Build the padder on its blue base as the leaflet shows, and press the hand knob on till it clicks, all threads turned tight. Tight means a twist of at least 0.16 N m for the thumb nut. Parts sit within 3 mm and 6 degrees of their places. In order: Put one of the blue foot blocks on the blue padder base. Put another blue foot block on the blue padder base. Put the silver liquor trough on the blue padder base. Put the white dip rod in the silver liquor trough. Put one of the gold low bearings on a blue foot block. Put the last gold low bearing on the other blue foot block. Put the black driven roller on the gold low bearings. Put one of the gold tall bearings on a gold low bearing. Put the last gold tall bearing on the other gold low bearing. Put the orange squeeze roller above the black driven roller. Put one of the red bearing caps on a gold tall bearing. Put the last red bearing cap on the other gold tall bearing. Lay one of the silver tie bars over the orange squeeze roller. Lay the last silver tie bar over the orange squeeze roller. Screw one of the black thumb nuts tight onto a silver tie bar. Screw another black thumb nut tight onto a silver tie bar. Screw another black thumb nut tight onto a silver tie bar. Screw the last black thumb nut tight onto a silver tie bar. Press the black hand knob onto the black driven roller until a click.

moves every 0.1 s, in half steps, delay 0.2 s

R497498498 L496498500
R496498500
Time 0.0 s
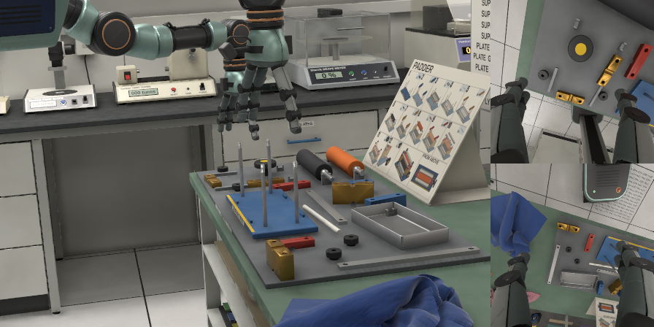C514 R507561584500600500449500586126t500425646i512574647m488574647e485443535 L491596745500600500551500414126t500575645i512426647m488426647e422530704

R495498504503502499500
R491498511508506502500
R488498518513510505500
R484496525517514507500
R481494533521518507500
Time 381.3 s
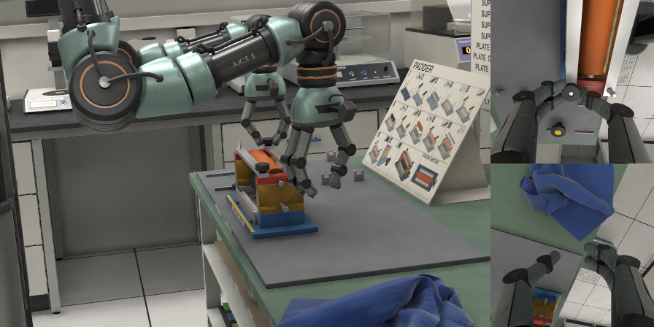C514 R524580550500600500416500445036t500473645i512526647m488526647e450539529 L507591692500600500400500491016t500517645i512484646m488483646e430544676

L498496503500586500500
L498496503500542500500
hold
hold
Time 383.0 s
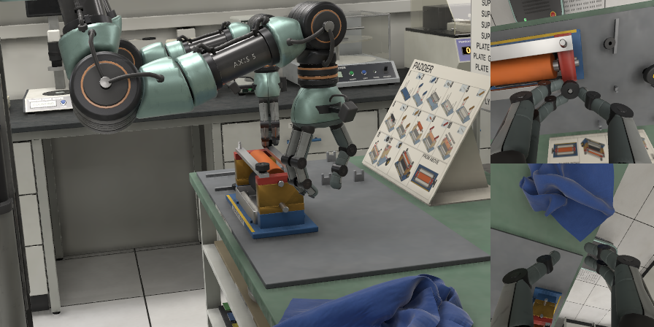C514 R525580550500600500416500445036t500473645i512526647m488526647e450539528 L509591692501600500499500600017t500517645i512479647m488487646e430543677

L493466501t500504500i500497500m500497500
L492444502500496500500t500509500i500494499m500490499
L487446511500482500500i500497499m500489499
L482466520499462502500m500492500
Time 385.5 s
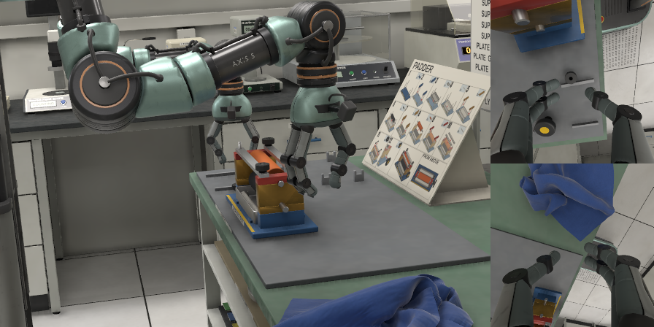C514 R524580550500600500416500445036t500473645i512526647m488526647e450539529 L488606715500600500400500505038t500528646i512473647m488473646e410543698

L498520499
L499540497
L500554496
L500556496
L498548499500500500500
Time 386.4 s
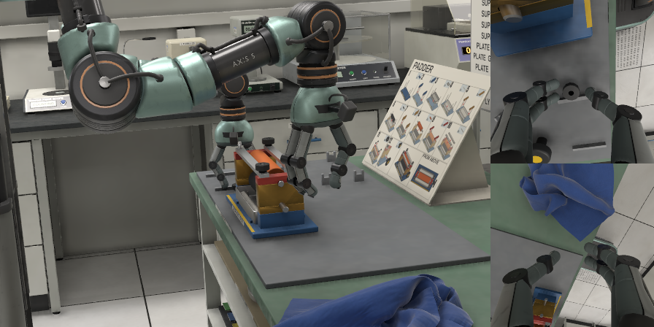C514 R524580550500600500416500445036t500473645i512526647m488526647e450539529 L489621714500600500400500505038t500528646i512473647m488473646e414544694

hold
L497498501
hold
Lt500495500i500504500m500503500
Lt500494500i500505500m500504500
L499498502t500494500i500505500m500504500
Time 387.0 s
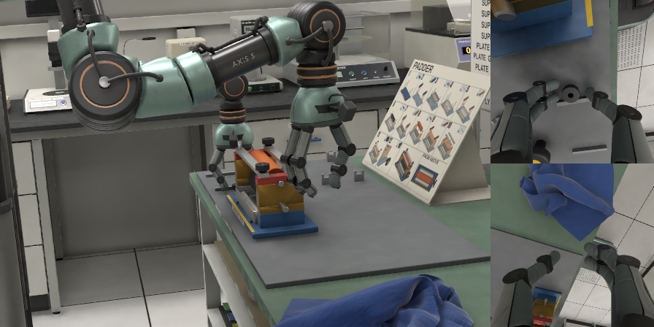C514 R524580550500600500416500445036t500473645i512526647m488526647e450539529 L488622714500600500400500505038t500528646i512473647m488473646e414544694

Lt500494500i500505500m500504500
Lt500494500i500505500m500504500
Lt500494500i500505500m500504500
Lt500494500i500505500m500504500
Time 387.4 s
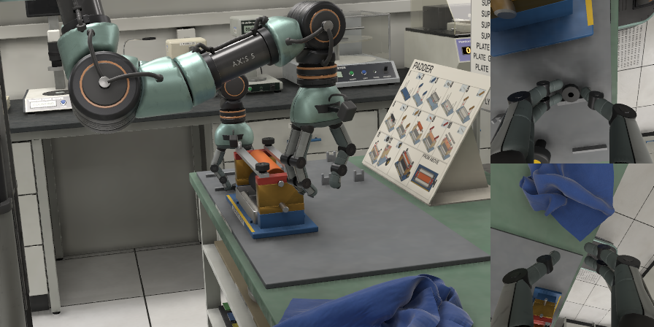C514 R524580550500600500416500445036t500473645i512526647m488526647e450539529 L488622715500600500400500505024t500520646i512480647m488478646e414544694

Lt500499499i500505500m500499500
Lt500494498i500503499m500503499
Lt500485493i500510496m500511496
Lt500477489i500516493m500518494
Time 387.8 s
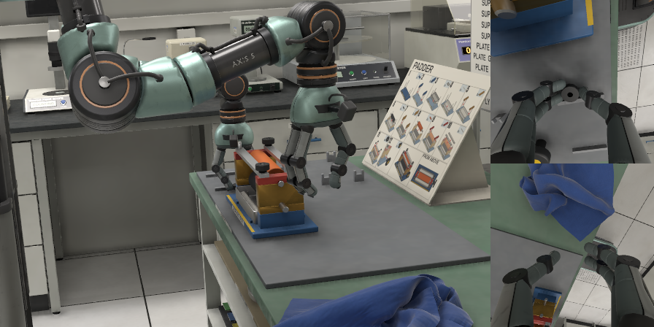C514 R524580550500600500416500445036t500473645i512526647m488526647e450539529 L488622715500600500400500505020t500518646i512482647m488479647e414544694

Lt500482492i500513495m500514495
L498494499i500513495m500515495
L498468499
L497440501t500483492i500514495m500516495
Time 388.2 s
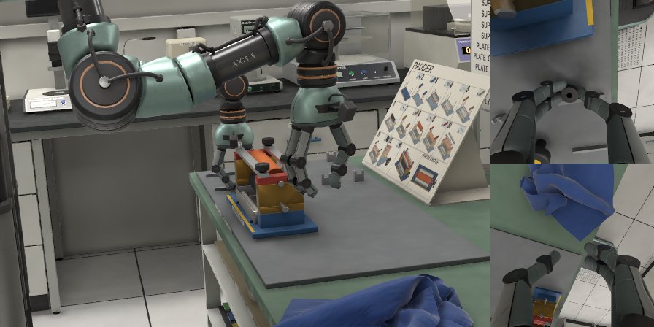C514 R524580550500600500416500445036t500473645i512526647m488526647e450539529 L489622714500600500400500505016t500515645i512483646m488480646e414544694

L497414501t500482492
L498398499t500480491i500516494m500518494
L497390501t500477489i500518493m500520493
L498390499i500518492m500520492
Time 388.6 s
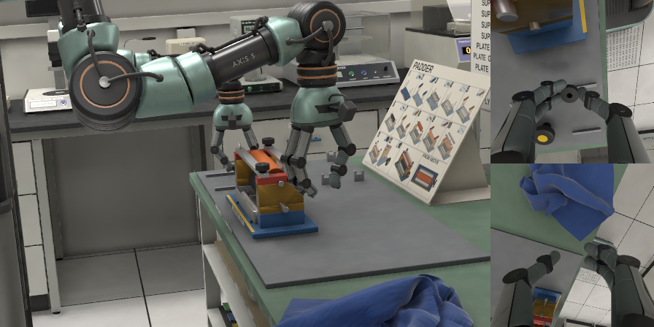C514 R524580550500600500416500445036t500473645i512526647m488526647e450539529 L489605715500600500400500505016t500515645i512484646m488480646e410543698

L498396499499498502500
L498408495499490502500
L498438483499468502500
L497470473500444500500
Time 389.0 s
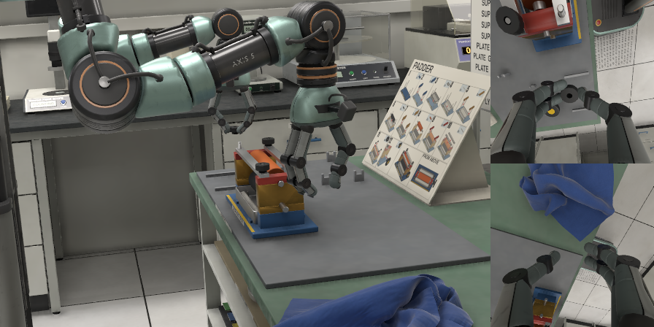C514 R524580550500600500416500445036t500473645i512526647m488526647e450539529 L488586714500600500400500503016t500515645i512484646m488480646e410541703

L497490464500430500500
L495496460500424500500
L496498459500422500500
L495500460499420502500
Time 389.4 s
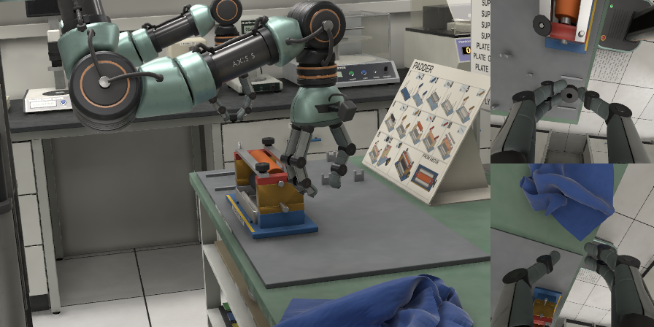C514 R524580550500600500416500445036t500473645i512526647m488526647e450539529 L488580707500600500410500456016t500515645i512484646m488480646e412542698

L495498460498420499500
L496498461500422500500
L495500460500420500500
L496500459500420500500
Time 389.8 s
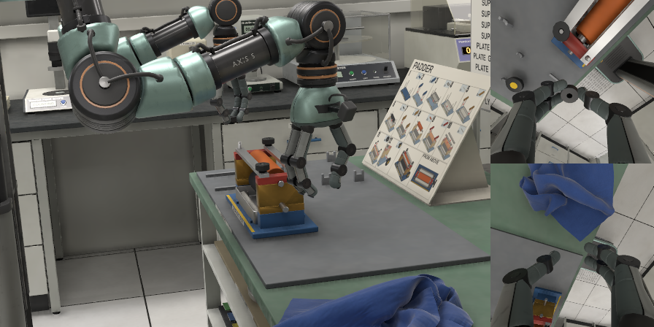C514 R524580550500600500416500445036t500473645i512526647m488526647e450539529 L488580700500600500442500418016t500515645i512484646m488480646e412544691

L495504460500422500500
L495510463500424500500
L497518469500436500500
L498522476500452500500
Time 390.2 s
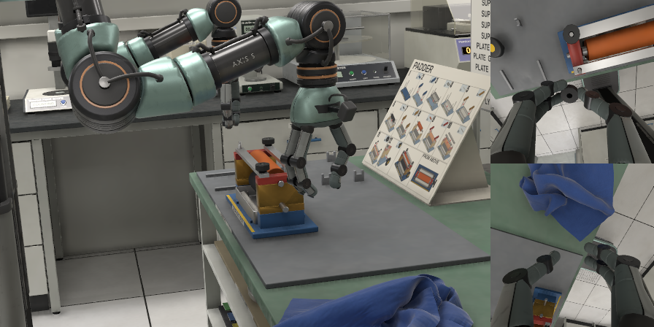C514 R524580550500600500416500445036t500473645i512526647m488526647e450539529 L487581691500600499496499400016t500515645i512484646m488480646e413546679

L498514487500474500500
L497504496
hold
hold
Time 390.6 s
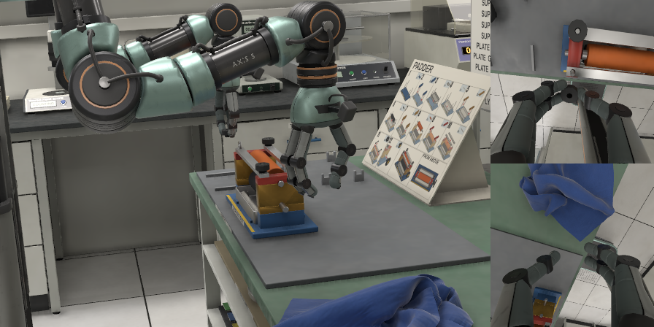C514 R524580550500600500416500445036t500473645i512526647m488526647e450539529 L487584687500600500526500403016t500515645i512484646m488480646e412546671

hold
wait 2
L511502501502500501500
L523504504503500502500
L529504502503500502500
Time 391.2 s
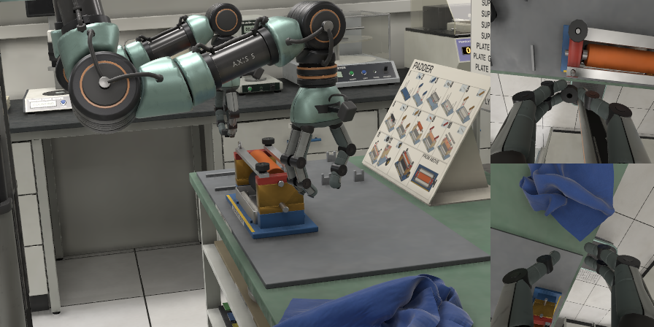C514 R524580550500600500416500445036t500473645i512526647m488526647e450539529 L487584687500600500526500403016t500515645i512484646m488480646e412546671

L524504502503500502500t500478489i500517493m500521491
L513504501
L503506502
L497508501
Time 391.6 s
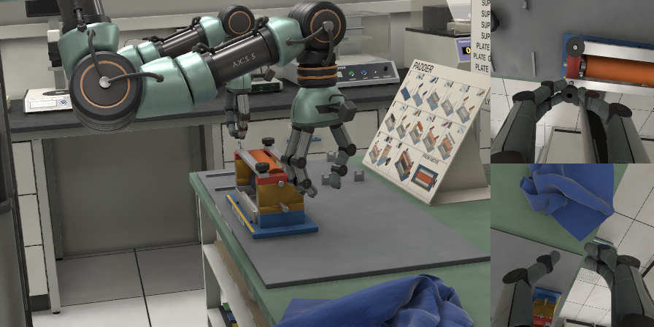C514 R525580550500600500416500445036t500473645i512526647m488526647e450539529 L493586688498600502526503403016t500515645i512484646m488480646e418546670

L495508502
L497510501
L497510501
L497506501
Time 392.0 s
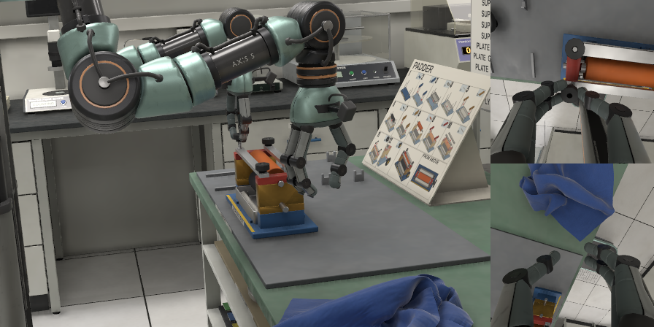C514 R524580550500600500416500445036t500473645i512526647m488526647e450539529 L493587688498600502526503403016t500515645i512484646m488480646e418546670

hold
hold
L498506499
L500512500500508500500
L498508499499546502500
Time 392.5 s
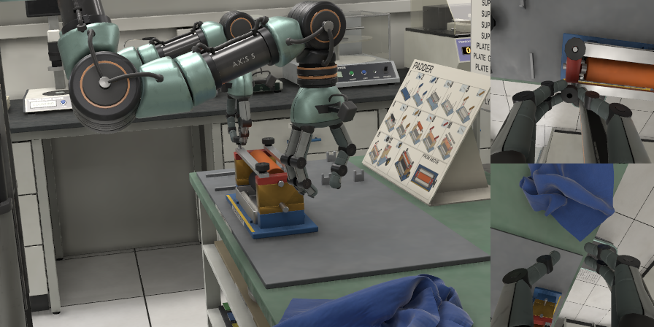C514 R524580550500600500416500445036t500473645i512526647m488526647e450539529 L493589688498600502526503403016t500515645i512484646m488480646e418546670

L497502498499586502500
L495502497499606502500
L494502499498612503500
L493502501496614503500
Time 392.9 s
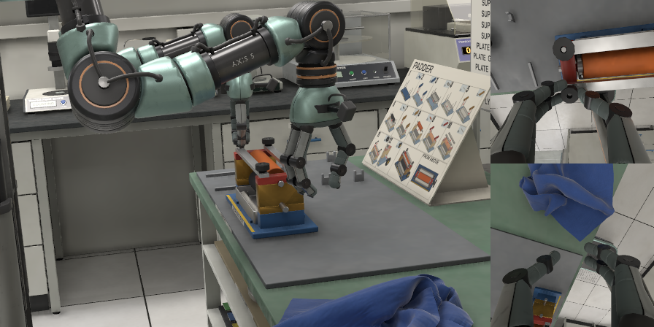C514 R524580550500600500416500445036t500473645i512526647m488526647e450539529 L493590688498600503495503400015t500515645i512485646m488480646e418546669

L493502501496612503500
L492502502498614503500
L492502502498614503500
L494502503498614503500
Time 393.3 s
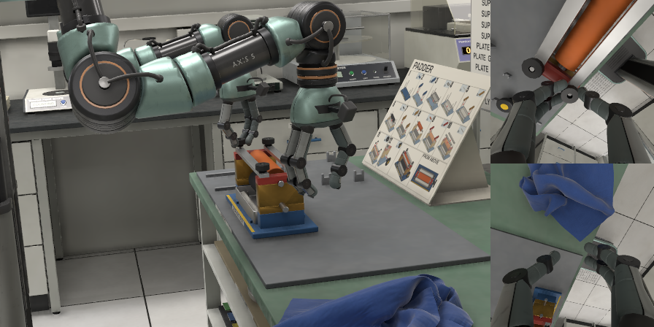C514 R524580550500600500416500445036t500473645i512526647m488526647e450539529 L492590687498600503424501435015t500515645i512485646m488480646e416546669

L493502505498612503500
L494502506498612503500
L494502506498614503500
L496502507498614503500
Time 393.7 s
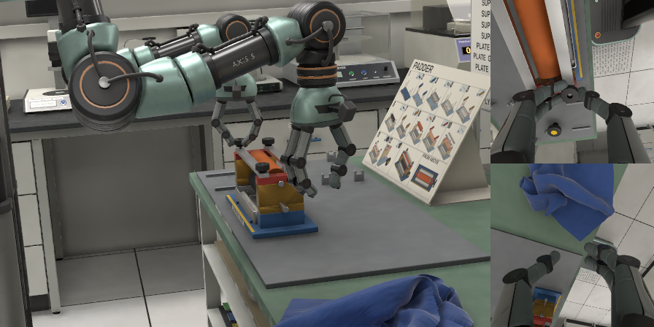C514 R524580550500600500416500445036t500473645i512526647m488526647e450539529 L491590688499600503401498511015t500515645i512485645m488480645e415546669

L498502508497614505500
L498502508497614505500
L501502507498616503500
L501502507499612502500
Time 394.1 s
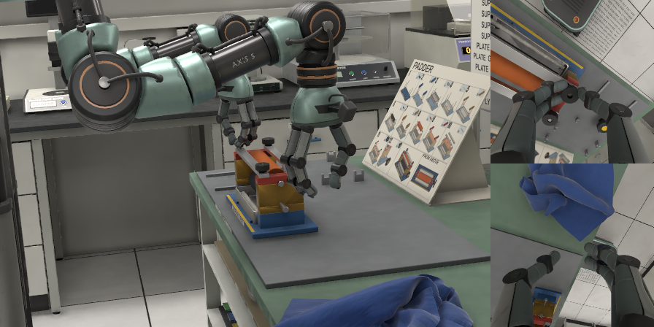C514 R524580550500600500416500445036t500473645i512526647m488526647e450539529 L491590689499600502440497580015t500515645i512485645m488480645e415546671

L502500505501612503500
L503500504500614504500
L504502505498612503500
L503500504498612503500
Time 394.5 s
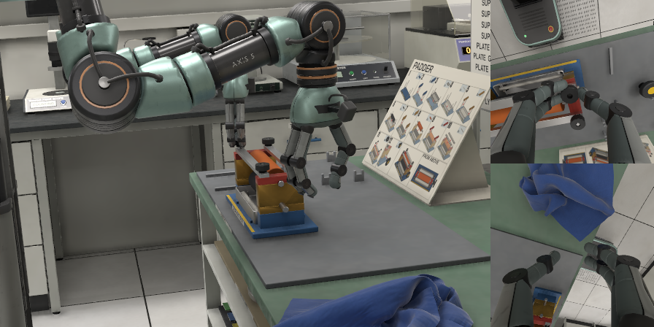C514 R524580550500600500416500445036t500473645i512526647m488526647e450539529 L491590690499600502518498598015t500515645i512485645m488480645e415546672

L503500502499606502500
L502500501499568502500
hold
L499500502
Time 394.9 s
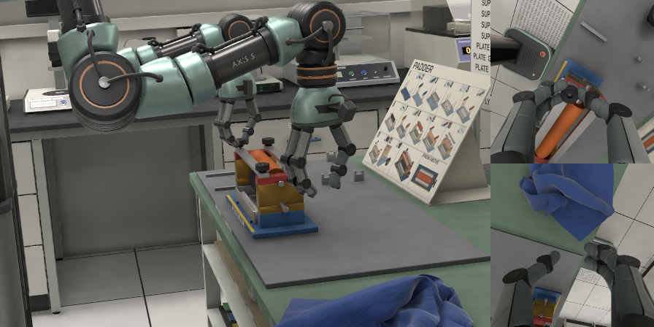C514 R524580550500600500416500445036t500473645i512526647m488526647e450539529 L492590690498600502583500556015t500515645i512485645m488480645e417546672

L499500502501500498500
hold
hold
L499500502500502500500t500483493i500512496m500516495
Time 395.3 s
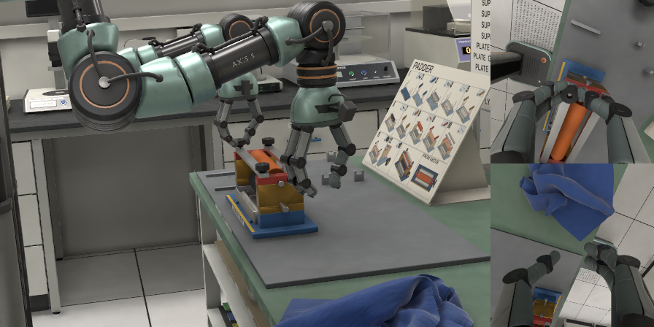C514 R524580550500600500416500445036t500473645i512526647m488526647e450539529 L492590690498600502589501546015t500515645i512485645m488480645e417546672

Lt500494498i500504499m500506499
L498500499497502498500t500501500i500499500m500499500
L498500495495494497500t500502500i500498500m500498500
L497500496495454497500t500503500i500498500m500497500
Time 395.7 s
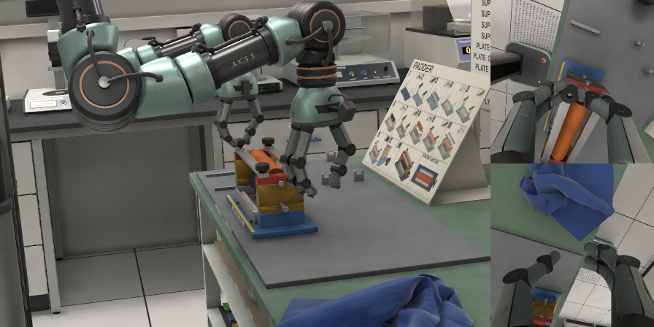C514 R524580550500600500416500445036t500473645i512526647m488526647e450539529 L492590690498600502589501545017t500516645i512484646m488480646e417546672

L497500496497410496500t500503500i500497500m500496500
L497498498501390498500t500507500i500495500m500495500
L496498500500384500500t500506500i500494500m500497501
L496498500500384500500i500494500m500500501
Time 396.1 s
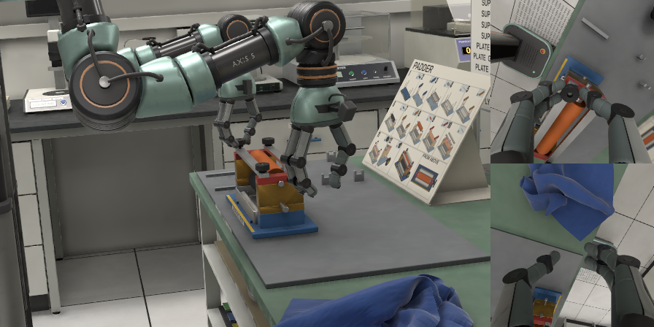C514 R524580551500600500416500445036t500473645i512526647m488526647e450539529 L492590689500600500571500571023t500519645i512481646m488477646e416546673

L497498501500384500500i500497500m500502500
L497498501500382500500i500499500m500502500
L496498500498384499500i500501500
L496500500498384499500
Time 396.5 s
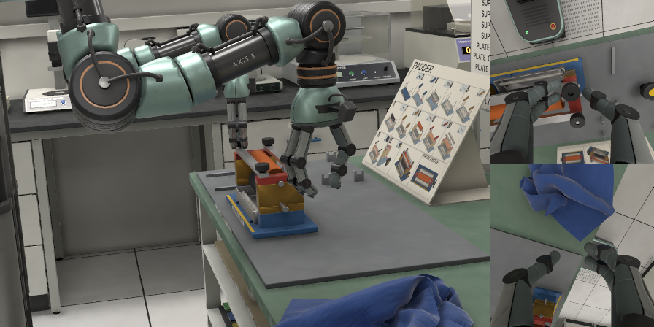C514 R524580550500600500416500445036t500473645i512526647m488526647e450539529 L492590689500600500493500600033t500525645i512475646m488475647e415546673

L496500500500382500500
L496498500499384502500
L497498498499384502500
L498498499500384500500
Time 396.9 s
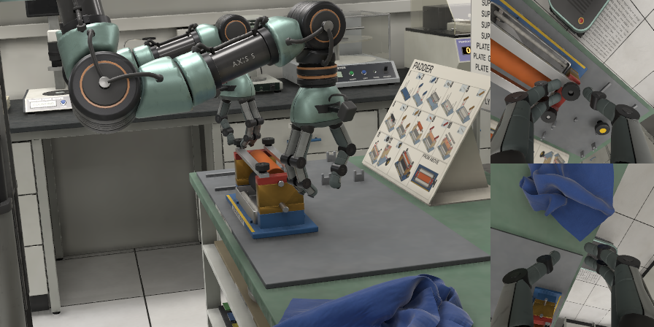C514 R524580550500600500416500445036t500473645i512526647m488526647e450539529 L492590689500600500420500561032t500525645i512476646m488476646e415546673

L498500499500386500500
L498500499500384500500
L499498497500382500500
L499498497500386500500
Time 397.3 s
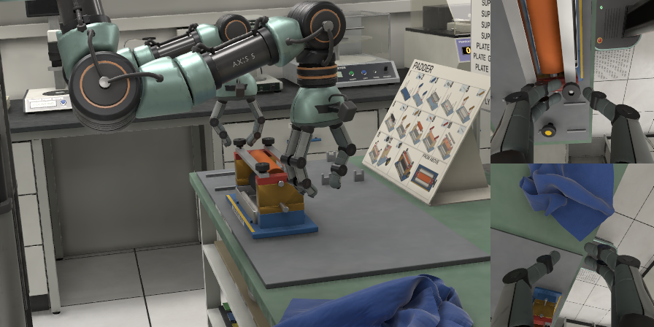C514 R524580550500600500416500445036t500473645i512526647m488526647e450539529 L492590689500600500402500482032t500525645i512476646m488476646e415546673

L498498499500382500500
L500498500500382500500
L500498500500386500500
L500500500500386500500
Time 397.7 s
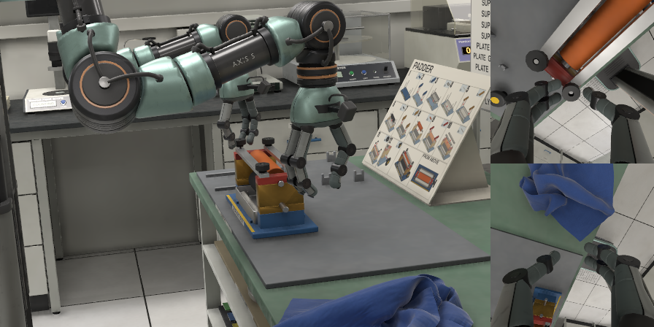C514 R524580550500600500416500445036t500473645i512526647m488526647e450539529 L492590688500600499450499413032t500525645i512476646m488476646e415546672

L499500502500384500500
L499498502500382500500
L499498502500384500500
L499498502500384500500
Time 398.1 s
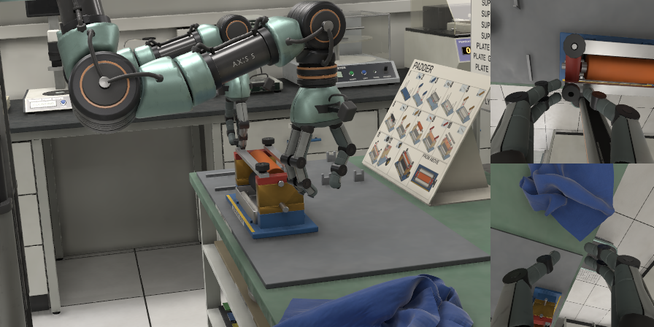C514 R524580550500600500416500445036t500473645i512526647m488526647e450539529 L492590688500600499532499405032t500525645i512476646m488476646e415546672

L499498502500384500500
L499498502500384500500
L499498502500416500500
L499498502500464500500
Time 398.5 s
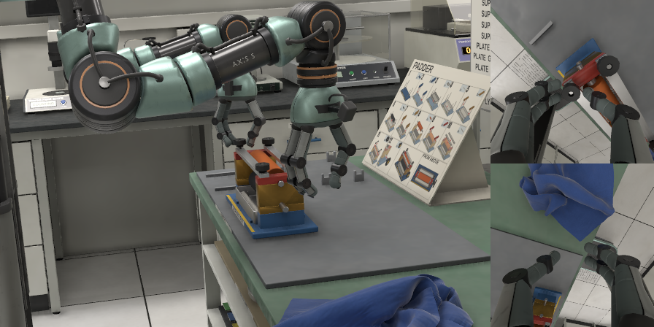C514 R524580550500600500416500445036t500473645i512526647m488526647e450539529 L492590688500600499592500460032t500525645i512476646m488476646e416546672

hold
hold
Lt500499500i500501500m500501500
Lt500495500i500504500m500505500
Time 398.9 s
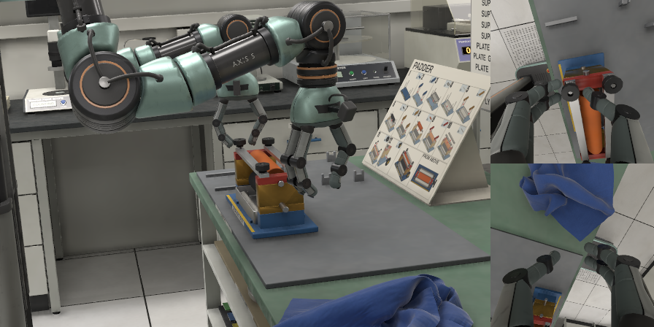C514 R524580550500600500416500445036t500473645i512526647m488526647e450539529 L493590689500600500600500497032t500525645i512476646m488476646e416546673

hold
Lt500495500i500504500
Lt500495500i500504500m500505500
Lt500495500i500504500m500502500
Lt500495500i500504500m500499500
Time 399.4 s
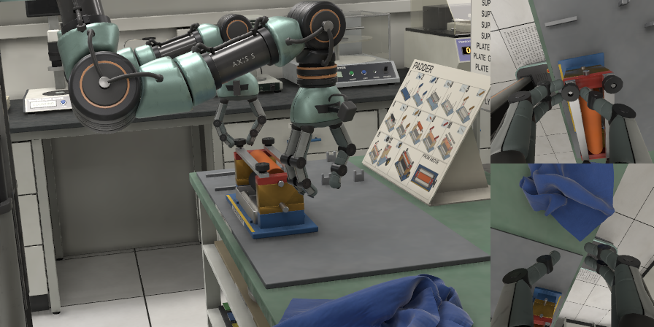C514 R524580550500600500416500445036t500473645i512526647m488526647e450539529 L493590689500600500600500497023t500520645i512480646m488480647e416546673

L497500501t500499500i500501500m500502500
Lt500489496i500507498m500510497
Lt500483492i500513495m500516494
Lt500482492i500513495
L496498500500534500500t500482492i500513495m500515495
L497498498500580500500
